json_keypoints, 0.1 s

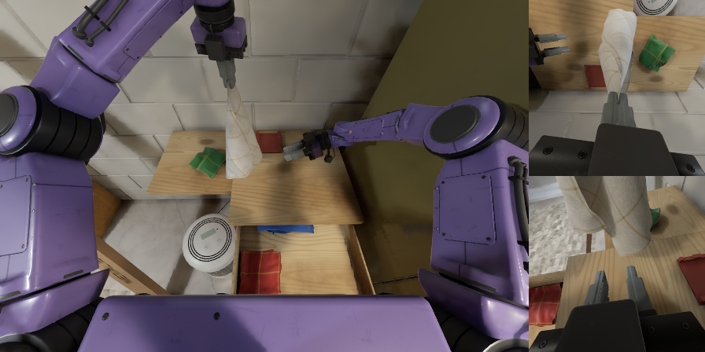R 583 -89 1036, 0 88 -47, 100 0 0, 28. L 570 86 1314, 21 0 -98, 17 99 4, 2. Base. Head 0 54. Camera 123 0 1531, 58 0 -81, 0 -100 0
{"right": {"points": [583.0, -195.2, 1092.4, 558.5, -89.5, 1035.8, 606.8, -89.3, 1035.8]}, "left": {"points": [544.1, 85.7, 1431.2, 571.7, 96.4, 1314.4, 568.0, 74.9, 1313.6]}, "base": [0.0, 0.0, 0.000], "head": [-0.001, 0.949]}

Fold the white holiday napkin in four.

{"left": {"points": [544.1, 85.6, 1431.3, 571.5, 95.5, 1314.4, 568.1, 75.8, 1313.7]}, "head": [-0.001, 0.946]}
